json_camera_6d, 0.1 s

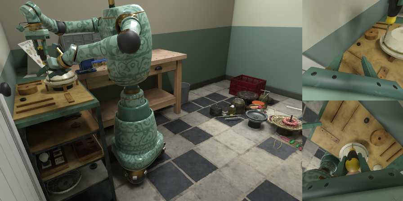R -606 -266 1032, 4 91 41, -99 -1 11, 32. L -523 -127 914, -85 41 32, 36 1 93, 56. Base. Camera 1237, -5 -91 -42
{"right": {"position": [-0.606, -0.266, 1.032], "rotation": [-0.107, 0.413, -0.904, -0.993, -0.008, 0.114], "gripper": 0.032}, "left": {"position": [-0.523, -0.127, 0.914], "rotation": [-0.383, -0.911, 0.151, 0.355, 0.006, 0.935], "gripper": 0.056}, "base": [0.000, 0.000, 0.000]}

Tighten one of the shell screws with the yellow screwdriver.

{"right": {"position": [-0.605, -0.262, 1.033], "rotation": [0.264, 0.385, -0.884, -0.964, 0.147, -0.223], "gripper": 0.000}, "left": {"position": [-0.523, -0.126, 0.914], "rotation": [-0.382, -0.912, 0.152, 0.354, 0.008, 0.935], "gripper": 0.056}, "base": [0.000, 0.000, 0.000]}
